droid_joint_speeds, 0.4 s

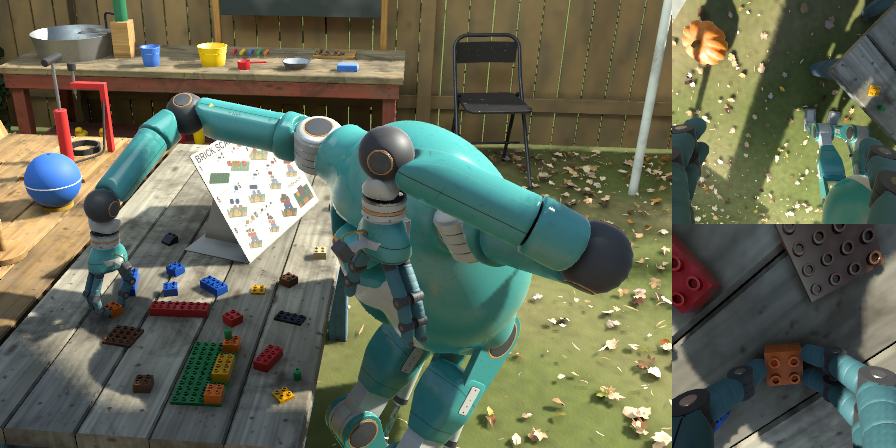R joints 105 83 -99 92 98 -61 14, 531 -387 24, 4 1 -100, 96 27 4, 27, tips 0 -22 145, 12 22 147, -12 22 147. L joints 91 104 -29 120 -58 111 -39, 355 339 325, 0 0 -100, 0 -100 0, 126, tips 0 75 145, 12 -74 147, -12 -74 147. Torso joints 389. Base. Camera 915 1045 887, -51 -75 -43, -83 56 0

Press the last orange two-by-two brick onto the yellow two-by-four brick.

[0.07, 0.01, -0.06, 0.02, 0.02, 0.00, 0.01, 0.92, 0.000, 0.031, -0.018, 0.000, -0.026, -0.012, 0.000, -0.027, -0.012, -0.01, 0.01, -0.01, 0.01, 0.00, -0.02, -0.01, 0.00, 0.000, 0.000, 0.000, 0.000, 0.000, 0.000, 0.000, 0.000, 0.000, 0.003, 0.000, 0.000, 0.000]
